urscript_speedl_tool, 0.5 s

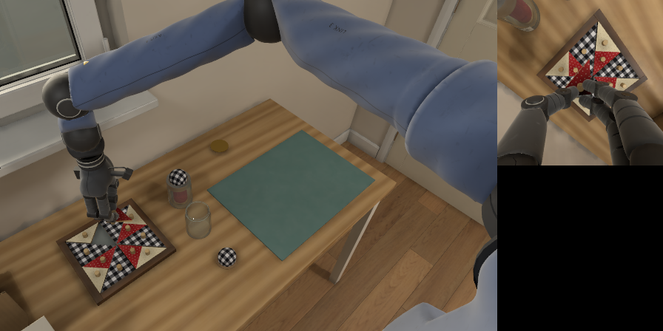R -322 804 583, 1 100 -1, -6 -1 -100, 2, tips 0 -14 177, 15 13 179, -15 9 177. Camera 1691, 4 72 69, 100 -6 0

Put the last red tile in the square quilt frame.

speedl(in_tool([-0.089, 0.035, 0.113, 0.00, 0.00, 0.14]), a=5)
rq_move(255)
set_thumb([0.000, 0.000, 0.000])
set_index([0.000, 0.000, 0.000])
set_middle([0.000, 0.000, 0.000])
